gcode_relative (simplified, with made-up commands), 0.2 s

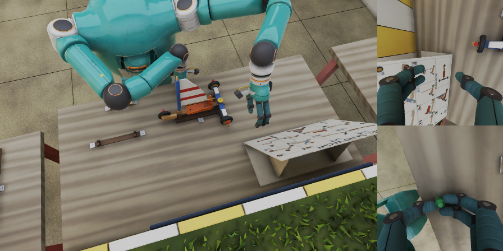R 220 163 802, 1 0 -100, 98 -19 0, 6, tips 0 -14 129, 12 13 131, -12 6 129. L 541 362 1005, 43 0 -90, -90 2 -43, 59, tips 0 39 145, 12 -38 147, -12 -38 146. Base. Camera 805 45 1715, -38 10 -92, 26 97 0

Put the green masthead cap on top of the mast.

T1 G91 G1 X-0.1 Y0.0 Z15.4 A0.0 B0.0 C0.0 S0.0
T2 G91 G1 X0.0 Y0.0 Z0.0 A0.0 B0.0 C0.0 S60.1
